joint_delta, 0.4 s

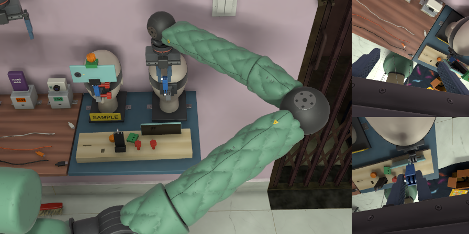R joints -23 111 33 113 -70 90 -131, 629 -498 276, 0 -1 -100, -26 -97 1, 21. L joints 122 20 -96 83 -61 98 -116, 771 -43 436, 0 0 -100, 0 -100 0, 110. Torso joints 522. Camera -385 -261 1184, 66 -18 -73, -27 -96 -1

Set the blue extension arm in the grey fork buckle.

R493498494490489494488479
